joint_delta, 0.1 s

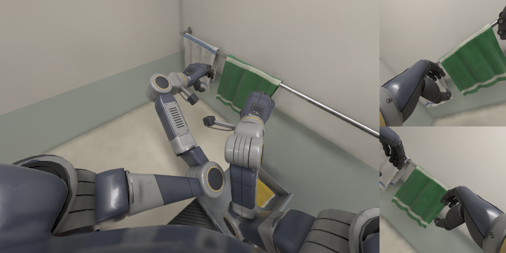R joints -48 17 10 134 -59 -83 23, 450 -151 1197, 63 -23 -74, 69 -26 67, 44, tips 15 17 124, 21 77 125, 4 77 125, -12 77 122, -28 79 110. L joints -59 60 69 106 6 -80 -58, 573 8 1196, 52 -40 -76, -63 43 -65, 45, tips 15 -17 125, 21 -76 125, 4 -77 125, -12 -77 122, -28 -79 109. Torso joints 675. Base. Head 9 54. Camera 105 10 1526, 57 9 -81, 15 -99 0

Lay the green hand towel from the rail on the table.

R520564507484488498459500t500499500i500500500m500500500r500500500l500500500 L541521452442522505508499t500500500i500500500m500500500r500500500l500499500 B500500500
